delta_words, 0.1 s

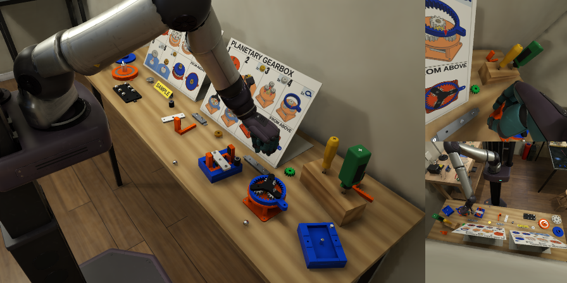R 153 653 740, 0 100 0, 91 0 -42, 8, tips 15 31 124, 15 63 125, 7 44 74, -10 40 66, -21 39 59. Base. Camera 762, 0 64 77, 100 0 0

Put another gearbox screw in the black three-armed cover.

R left 6 down 44 away 39 close 1t500500500i500500500m500500500r500500499l499500500 B500500500
